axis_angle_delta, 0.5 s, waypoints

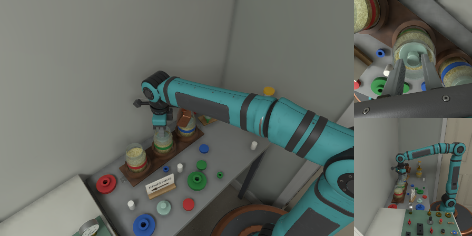R 617 22 922, 0 1 -100, 65 -76 0, 27. Camera 194 389 1595, 46 -50 -73, -75 -67 -2

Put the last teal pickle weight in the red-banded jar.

position: -6.0 6.7 1.0; rotation: -0.94 0.34 0.03 0.5
